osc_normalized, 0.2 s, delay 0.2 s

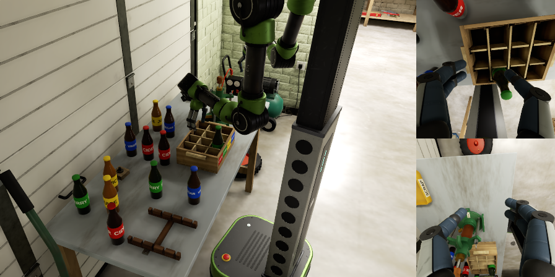R 447 -580 243, 0 0 -100, -97 -24 0, 68, tips 0 -43 145, 12 42 147, -12 42 147. L 391 52 214, 0 1 -100, 1 -100 -1, 68, tips 0 43 146, 12 -42 147, -12 -42 147. Base. Camera -341 1167 1040, 43 -71 -56, -85 -53 2

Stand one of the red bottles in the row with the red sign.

[0.000, 0.000, 0.000, 0.000, 0.000, 0.000, -0.08, 0.000, 0.000, 0.000, 0.000, 0.000, 0.000, 0.000, 0.000, 0.000, 0.201, 0.168, -0.004, -0.005, 0.003, -0.114, -0.08, 0.000, 0.000, 0.000, 0.000, 0.000, 0.000, 0.000, 0.000, 0.000, 0.000, 0.000, 0.000]
